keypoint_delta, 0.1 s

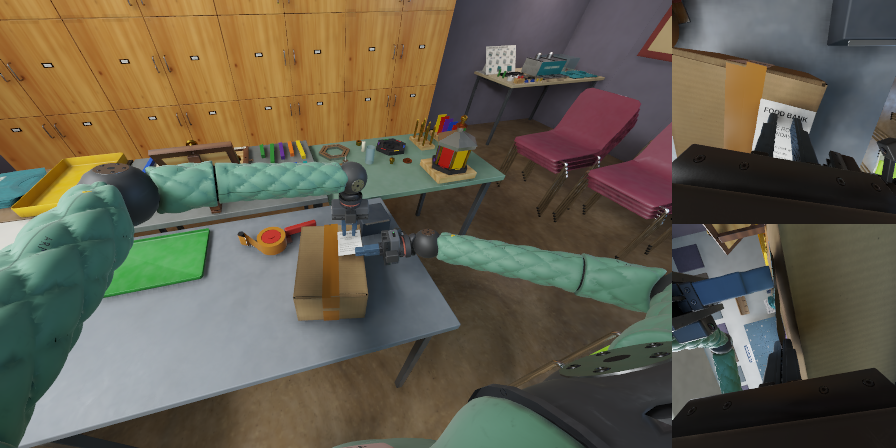R 70 596 510, -99 14 -3, 14 99 0, 0. L 41 592 593, 0 100 0, 100 0 2, 20. Base. Camera 750, 0 68 73, 100 0 0

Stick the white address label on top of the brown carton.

R500500500501505499499496499 L500510500499499500499499500
